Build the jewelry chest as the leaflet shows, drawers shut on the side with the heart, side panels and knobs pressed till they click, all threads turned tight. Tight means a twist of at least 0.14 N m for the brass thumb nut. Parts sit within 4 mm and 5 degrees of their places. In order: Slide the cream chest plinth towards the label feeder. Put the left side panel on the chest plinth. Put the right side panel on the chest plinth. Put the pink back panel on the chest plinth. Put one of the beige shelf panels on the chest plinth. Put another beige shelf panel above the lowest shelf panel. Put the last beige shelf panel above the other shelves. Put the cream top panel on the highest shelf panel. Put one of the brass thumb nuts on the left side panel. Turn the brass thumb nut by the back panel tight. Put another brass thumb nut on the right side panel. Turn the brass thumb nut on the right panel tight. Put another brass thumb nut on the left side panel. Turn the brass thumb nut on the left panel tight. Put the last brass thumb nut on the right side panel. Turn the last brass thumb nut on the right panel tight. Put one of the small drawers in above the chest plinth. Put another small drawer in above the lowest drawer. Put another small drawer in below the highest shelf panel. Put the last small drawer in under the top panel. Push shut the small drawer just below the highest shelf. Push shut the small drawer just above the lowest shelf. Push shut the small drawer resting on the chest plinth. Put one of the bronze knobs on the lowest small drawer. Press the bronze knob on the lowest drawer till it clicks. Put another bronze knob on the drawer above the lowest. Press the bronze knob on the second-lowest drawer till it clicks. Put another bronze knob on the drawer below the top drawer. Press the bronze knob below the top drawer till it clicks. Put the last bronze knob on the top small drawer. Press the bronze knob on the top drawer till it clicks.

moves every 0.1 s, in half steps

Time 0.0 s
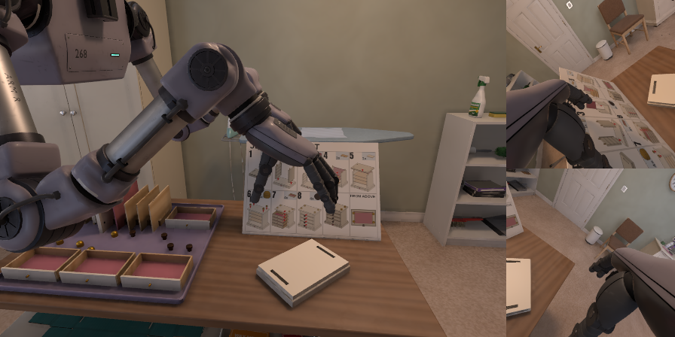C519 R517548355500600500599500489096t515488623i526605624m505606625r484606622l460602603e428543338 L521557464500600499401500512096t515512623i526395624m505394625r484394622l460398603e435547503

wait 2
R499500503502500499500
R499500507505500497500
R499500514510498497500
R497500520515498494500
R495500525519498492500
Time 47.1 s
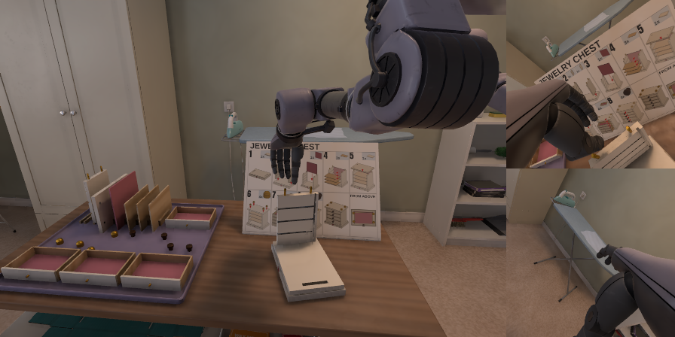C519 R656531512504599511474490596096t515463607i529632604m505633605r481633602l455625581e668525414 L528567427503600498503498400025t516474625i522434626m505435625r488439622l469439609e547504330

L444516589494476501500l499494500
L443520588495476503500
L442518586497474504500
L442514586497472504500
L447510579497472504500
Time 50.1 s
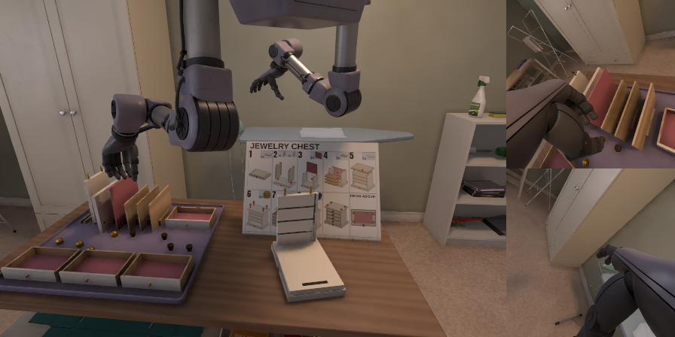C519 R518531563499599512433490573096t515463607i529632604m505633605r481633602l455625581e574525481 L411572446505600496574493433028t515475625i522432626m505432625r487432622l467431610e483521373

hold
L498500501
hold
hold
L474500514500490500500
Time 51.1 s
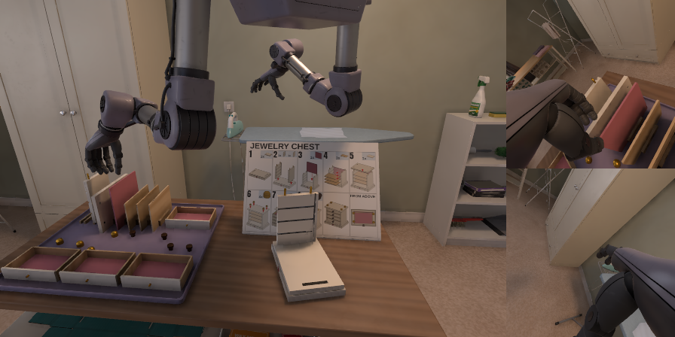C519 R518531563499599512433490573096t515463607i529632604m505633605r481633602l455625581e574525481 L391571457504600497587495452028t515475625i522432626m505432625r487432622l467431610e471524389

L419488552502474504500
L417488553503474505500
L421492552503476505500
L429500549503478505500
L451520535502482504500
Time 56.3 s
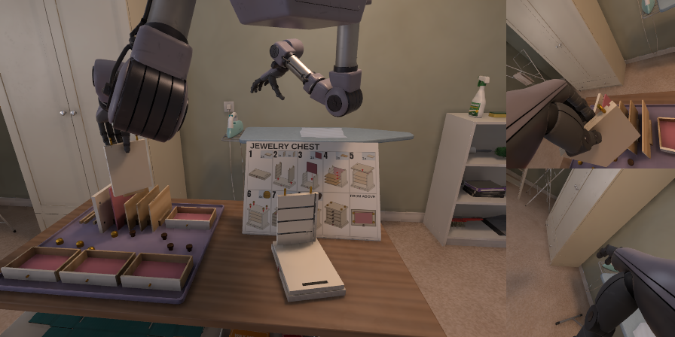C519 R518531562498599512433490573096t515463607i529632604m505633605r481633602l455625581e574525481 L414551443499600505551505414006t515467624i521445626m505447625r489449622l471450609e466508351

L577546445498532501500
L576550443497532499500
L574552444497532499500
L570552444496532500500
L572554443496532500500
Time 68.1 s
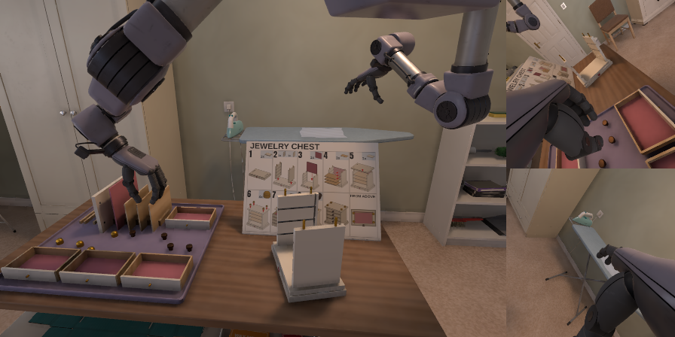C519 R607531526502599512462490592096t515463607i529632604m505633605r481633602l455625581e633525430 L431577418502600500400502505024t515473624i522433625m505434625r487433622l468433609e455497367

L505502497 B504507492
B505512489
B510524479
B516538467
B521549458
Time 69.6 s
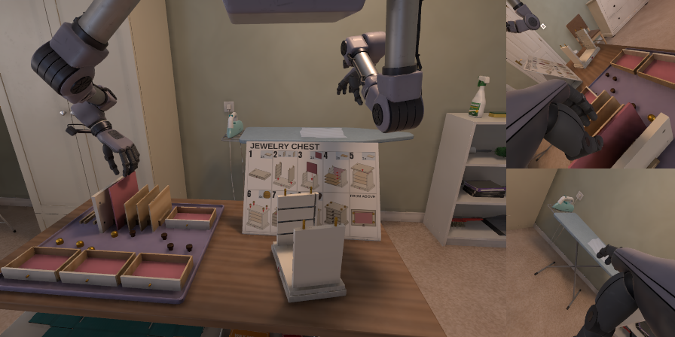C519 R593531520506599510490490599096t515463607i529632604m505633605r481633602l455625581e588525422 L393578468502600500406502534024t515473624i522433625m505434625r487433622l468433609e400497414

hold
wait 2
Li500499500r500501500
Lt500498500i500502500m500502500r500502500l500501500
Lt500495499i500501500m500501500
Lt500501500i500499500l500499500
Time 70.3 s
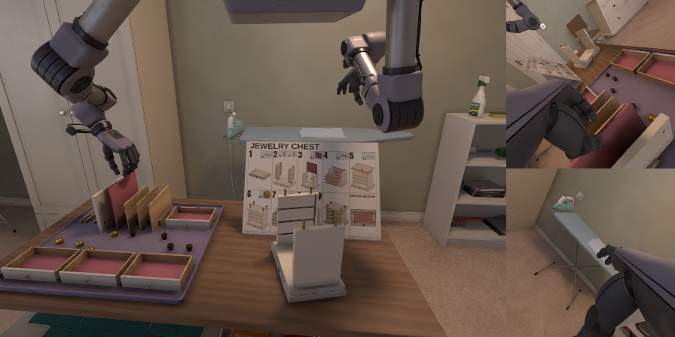C519 R593531520506599510490490599096t515463607i529632604m505633605r481633602l455625581e589525422 L393578468502600500406502534020t515470624i522434625m505435625r488435622l468434609e400497414

Lt500500501i500501500l500501500
L499510503t500495499i500503500m500502500
L497524504499502503500t500501500i500499500m500500501l500499500
L500536504t500501500i500501500m500501500l500500501
L499540503501502502500t500502501m500499500
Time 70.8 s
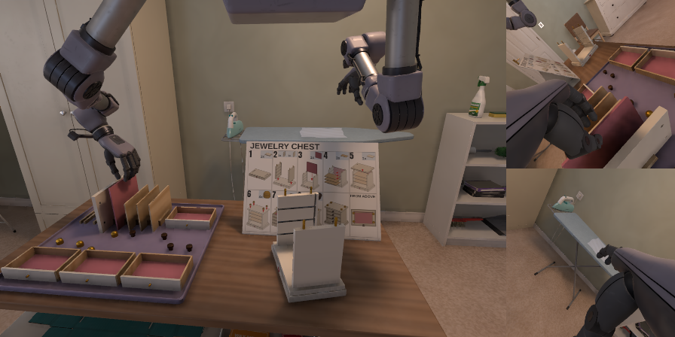C519 R593531520506599510490490599096t515463607i529632604m505633605r481633602l455625581e589525422 L393583469501600500406501535021t515471624i522435625m505436626r488435622l468433609e404500417

L498534501
L500524500l500501500
L502512499
hold
hold
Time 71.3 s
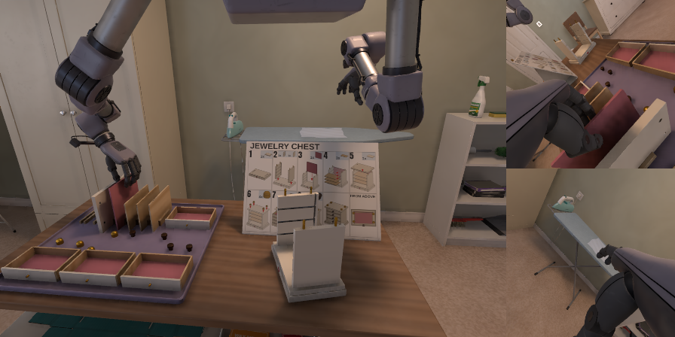C519 R593531520506599510490490599096t515463607i529632604m505633605r481633602l455625581e589525422 L393587469500600500407500536020t515470625i522436625m505435625r488435622l468434610e407504420

hold
Lt500498500m500501500r500501500l500502500
Lt500495500i500503501m500505500r500504500l501505500
Lt500494500i500504500r500505500l501506500
Lt500494500i500505500m500505500r500505500l501506500
Lt500495500i499506500m500506500r500505500l501507500
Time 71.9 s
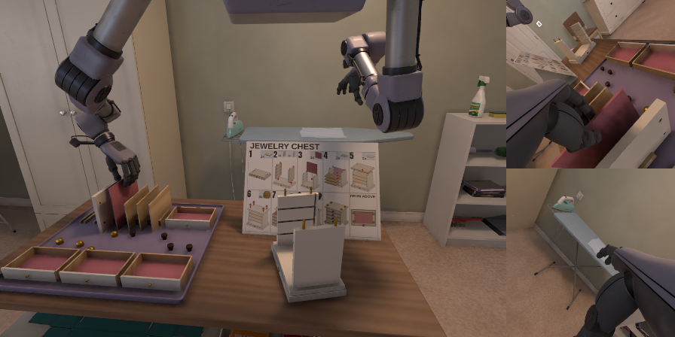C519 R593531520506599510490490599096t515463607i529632604m505633605r481633602l455625581e589525422 L393587469500600500407500535009t515464625i522440625m505441626r488441622l469441610e407503420

Lt500495500m500505500r500505500l501506500
Lt500495500i499506500m500506500r500505500l501506499
Lt500499500i500502500m500506500r500506500
Lt501490496i499507497m500502498r501506500l501503500
L500502500t503478490i499512495m500504497
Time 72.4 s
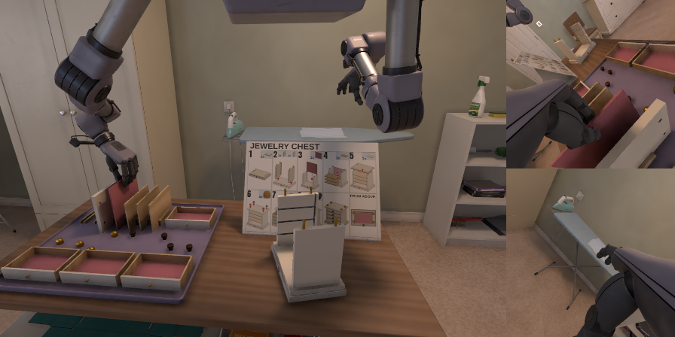C519 R593531520506599510490490599096t515463607i529632604m505633605r481633602l455625581e589525422 L393587469500600500407500535000t515461625i521444626m505447625r489449622l471448609e407503420

Lt504467483i499517492m500506495
L498480501i499518492m500507496
L498450501t504471485i498519491m500508496r500505498
L497420499500496500500
L502402499497492499500
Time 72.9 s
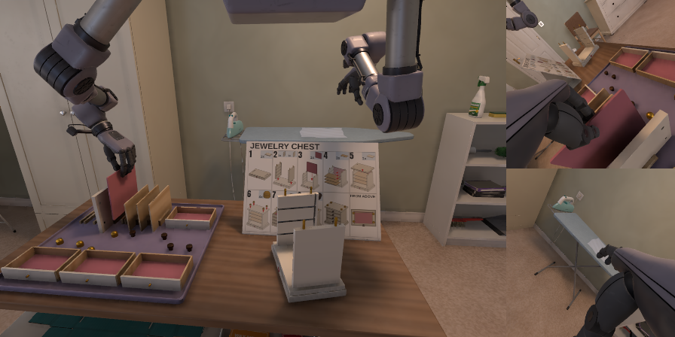C519 R593531520506599510490490599096t515463607i529632604m505633605r481633602l455625581e589525422 L393576469500600500406500534000t515458624i521444625m505447625r489450622l471449610e401498415

L515394503497484499500
L529398512496474497500
L544418522495466496500
L550442534496464497500
L553468544496462497500
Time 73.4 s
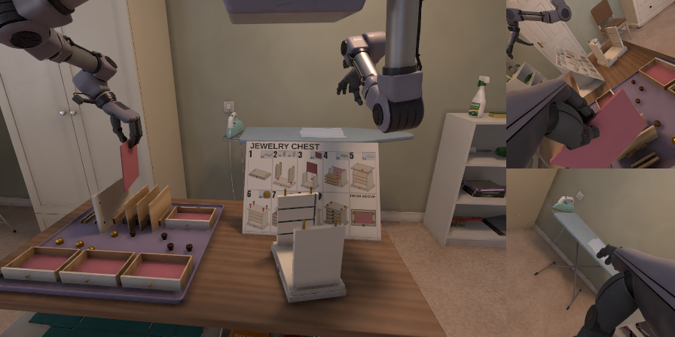C519 R593531520506599510490490599096t515463607i529632604m505633605r481633602l455625581e589525422 L402555474500600496400501508000t515458624i521444625m505447625r489450622l471449610e385473409

L548488547499460498500
L541500546500460500500
L537506544500460500500
L536510542500460500500
L532508539500462500500
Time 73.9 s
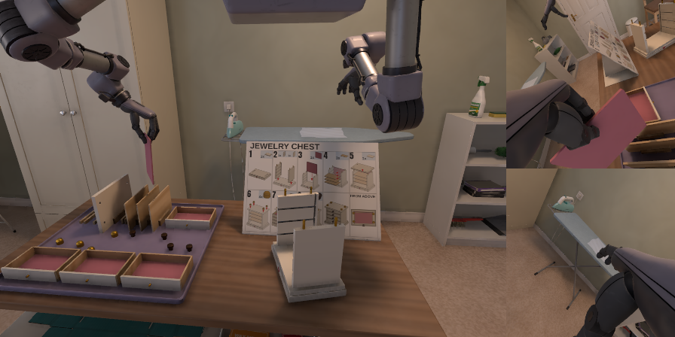C519 R593531520506599510490490599096t515463607i529632604m505633605r481633602l455625581e589525422 L413555486502600495404500472000t515458624i521444625m505447625r489450622l471449610e388479409

L528506535501462502500
L529506532501462502500
L528504531501462502500
L527502529501462502500
L526498527501462502500
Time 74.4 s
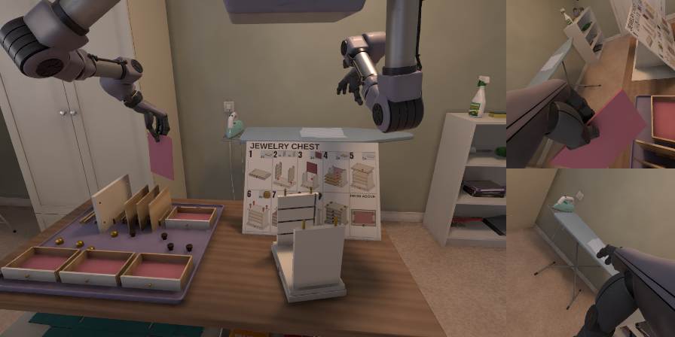C519 R593531520506599510490490599096t515463607i529632604m505633605r481633602l455625581e589525422 L419556493502600495417499444000t515458624i521444625m505447625r489450622l471449610e394487406

L526496527501464502500
L525492525501464502500
L526490523501462502500
L524486519501460502500t503472486m500507497r500505497
L523484517501462502500
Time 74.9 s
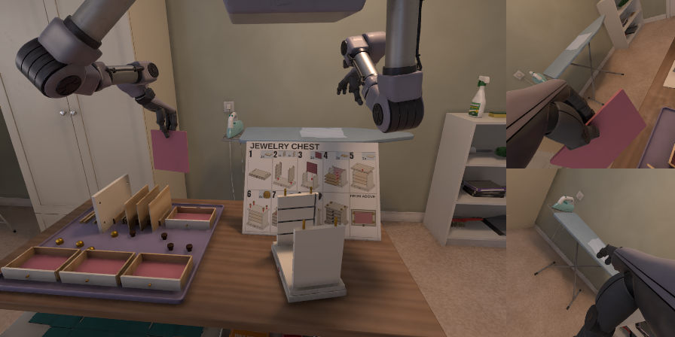C519 R593531520506599510490490599096t515463607i529632604m505633605r481633602l455625581e589525422 L426554500502600496444498417000t515458624i521444625m505447625r489450622l471449610e402497403

L522482515502462504500
L521482514501462502500r500506497
L520480512501462502500
L519478510501462502500
L521476509501462502500
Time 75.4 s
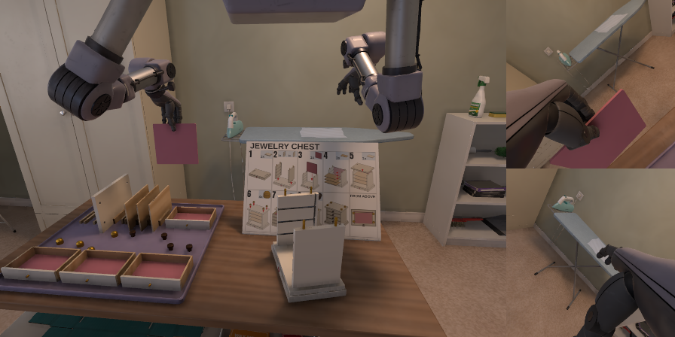C519 R593531520506599510490490599096t515463607i529632604m505633605r481633602l455625581e589525422 L432548503502600498476498403000t515458624i521444625m505447625r489450622l471449610e415508401

L518478508499462503500
L515476508499462503500
L516476505501462502500
L514476506501462502500
L514478506499462503500
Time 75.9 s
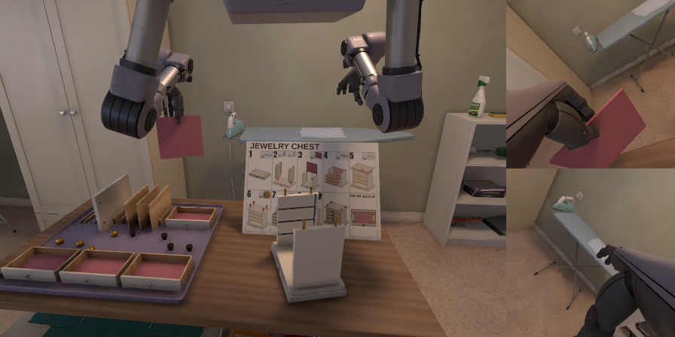C519 R593531520506599510490490599096t515463607i529632604m505633605r481633602l455625581e588525422 L436542505501600499512499401000t515458624i521444625m505447625r489450622l471449610e436520404

L514476506499462503500
L515476503501464502500
L513476502501464502500
L513476502500462500500
L513478502498462501500
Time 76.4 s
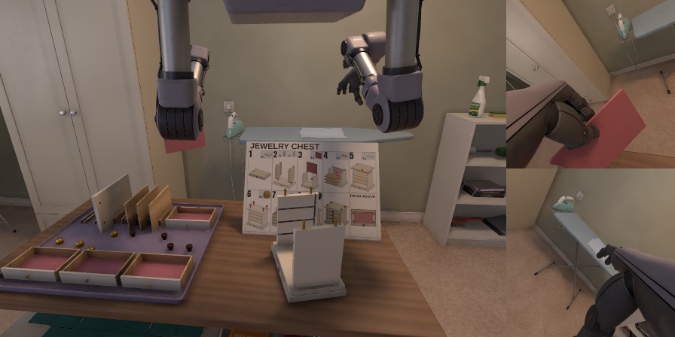C519 R593531520506599510490490599096t515463607i529632604m505633605r481633602l455625581e588525422 L439536506501600500545500411000t515458624i521444625m505447625r489450622l471449610e461526413

L513478502499464503500
L509482504499474503500
L504492503
L500500500500498500500
hold
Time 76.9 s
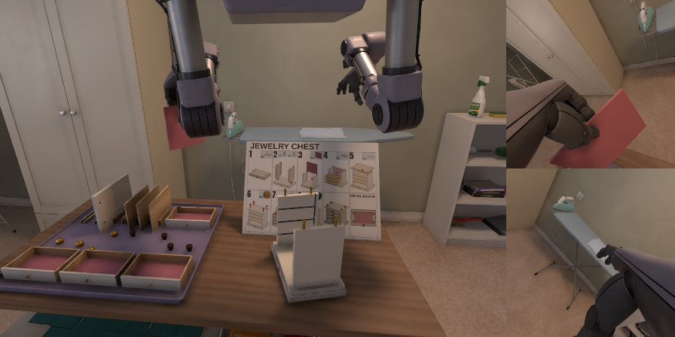C519 R593531520506599510490490599096t515463607i529632604m505633605r481633602l455625581e589525422 L441533506500600500558500419000t515458624i521444625m505447625r489450622l471449610e473525419

L500500500
B499496503
B496487510
B493476519
B490464528
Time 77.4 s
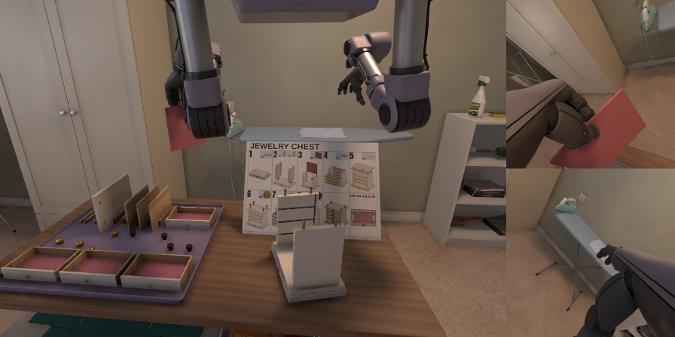C519 R594531521506599510487490599096t515463607i529632604m505633605r481633602l455625581e593525422 L442533503500600500560500420000t515458624i521444625m505447625r489450622l471449610e477525416

B487455536
B485447542
B484441548
B484438550
B483435552
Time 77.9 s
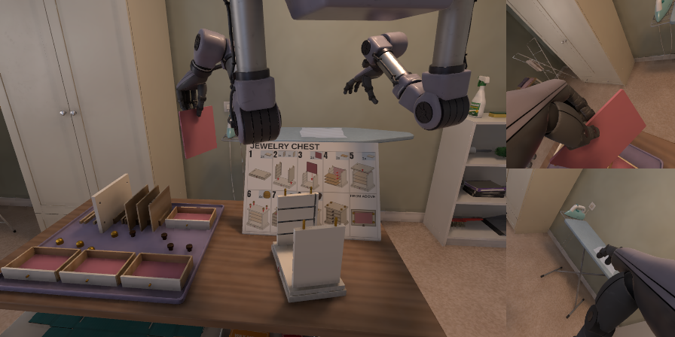C519 R604531525504599511472490596096t515463607i529632604m505633605r481633602l455625581e618525427 L457533483500600501572500431000t515458624i521444625m505447625r489450622l471449610e504525403

L503500501498500501500 B482434553
B483437550
B485442546
B487449541
B488458535
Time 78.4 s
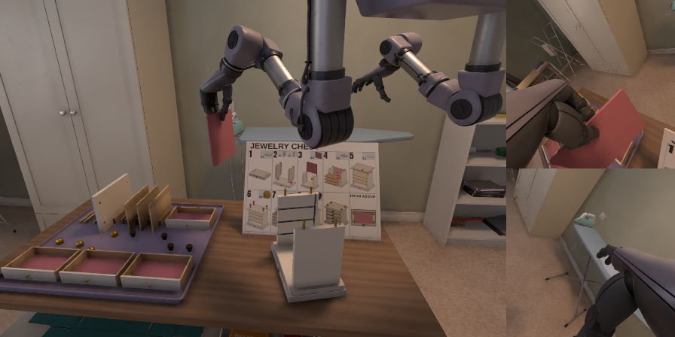C519 R616531532502599512455491589096t515463607i529632604m505633605r481633602l455625581e645525438 L479533463500600500584500445000t515458624i521444625m505447625r489450622l471449610e538525394

Lt504473487m500506497r501507496 B491468526
B494478518
B497490508
B496495506
B491491510
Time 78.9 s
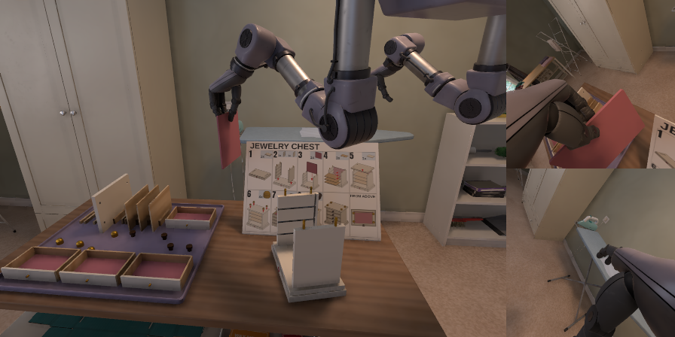C519 R617531534501599512450490586096t515463607i529632604m505633605r481633602l455625581e654525443 L484533458500600500587500450000t515459624i521444625m505447625r489451621l471449610e550525393

B483481519
B475471529
B469463537
B465456543
L500500500 B461451548
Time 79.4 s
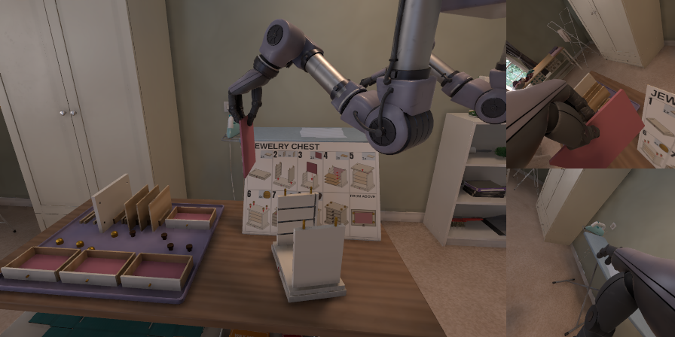C519 R623531530500599512440490579096t515463607i529632604m505633605r481633602l455625581e669525444 L501533438500600500592500461000t515459624i521444625m505447625r489451621l471449610e571525383

B459448551
B458448551
B458448552
B460451549
B464454546
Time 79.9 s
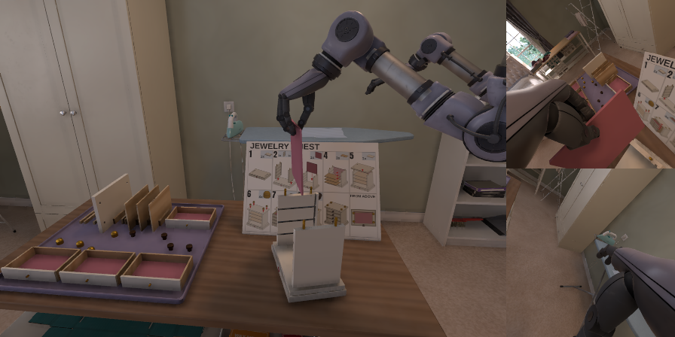C519 R632531527498599512427491568096t515463607i529632604m505633605r481633602l455625581e694525450 L527533415500600500597500477000t515459624i521444625m505447625r489451621l471449610e609525371

Lt503473487i498520491r500505497 B469461539
B473467533
B479476525
B487485515
hold
